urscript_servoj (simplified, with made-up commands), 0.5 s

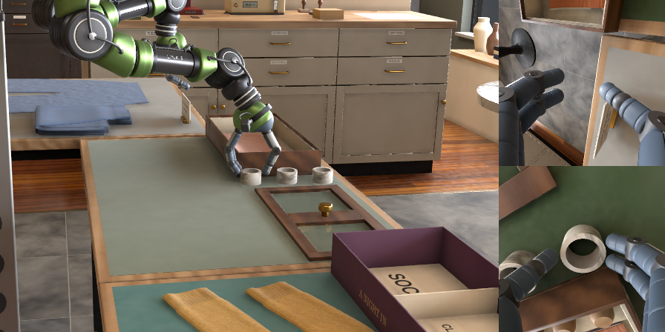R joints -15 -6 87 -32 -54 -125, 462 -166 37, -1 0 -100, -89 45 1, 48, tips 0 -33 145, 12 32 147, -12 32 146. L joints 25 -6 107 -3 -105 -32, 459 358 153, 56 -6 -83, -82 9 -56, 35, tips 0 27 146, 12 -26 146, -12 -26 146. Torso joints 767. Base. Camera -121 -1893 545, 31 91 -27, 95 -31 2
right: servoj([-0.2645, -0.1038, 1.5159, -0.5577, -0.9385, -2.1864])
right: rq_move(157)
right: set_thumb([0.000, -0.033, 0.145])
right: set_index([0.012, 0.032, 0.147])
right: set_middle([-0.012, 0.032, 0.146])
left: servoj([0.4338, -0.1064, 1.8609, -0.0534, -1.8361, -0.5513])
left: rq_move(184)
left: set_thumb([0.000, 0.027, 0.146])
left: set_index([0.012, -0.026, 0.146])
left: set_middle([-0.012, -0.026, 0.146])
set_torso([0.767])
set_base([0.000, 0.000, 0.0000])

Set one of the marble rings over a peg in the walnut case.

right: servoj([-0.2650, -0.0979, 1.4884, -0.5677, -0.9189, -2.1702])
right: rq_move(207)
right: set_thumb([0.000, -0.018, 0.143])
right: set_index([0.012, 0.018, 0.144])
right: set_middle([-0.012, 0.019, 0.145])
left: servoj([0.4341, -0.1065, 1.8619, -0.0534, -1.8369, -0.5517])
left: set_thumb([0.000, 0.026, 0.146])
set_base([0.000, 0.000, 0.0003])
